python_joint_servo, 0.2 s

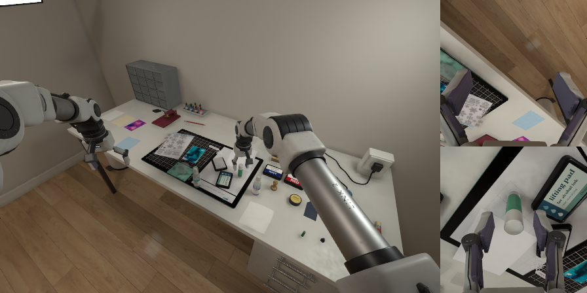R joints 103 2 49 -1 -53 -1, 720 -265 836, 1 0 -100, 0 100 0, 50. L joints 126 0 67 0 -58 0, 680 248 1002, 0 0 -100, 0 100 0, 96. Torso joints 653. Camera 141 -20 1476, 75 -18 -64, -24 -97 0
right.servo_j([1.796, 0.027, 0.860, -0.009, -0.919, -0.020])
right.gripper.move(0.050)
left.servo_j([2.198, 0.000, 1.177, -0.001, -1.018, 0.001])
left.gripper.move(0.096)
torso.move(0.653)

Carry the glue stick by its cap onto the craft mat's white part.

right.servo_j([1.829, 0.027, 0.884, -0.010, -0.927, -0.019])
left.servo_j([2.200, 0.000, 1.180, -0.001, -1.016, 0.001])
